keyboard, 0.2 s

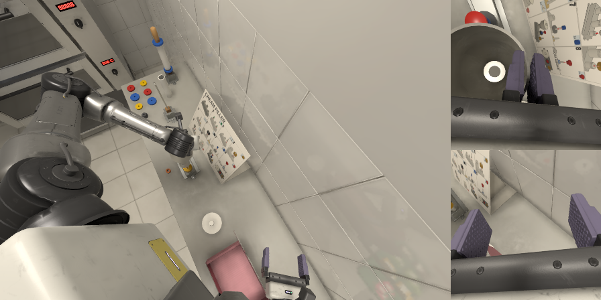R 174 616 -101, 16 35 92, 98 0 -17, 94. L -146 685 297, 0 92 40, 100 -1 4, 9. Base. Head 45 69. Camera 1010, 0 93 36, 100 0 0

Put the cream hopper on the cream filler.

L> a21 r13 w22 i5 e6 x8
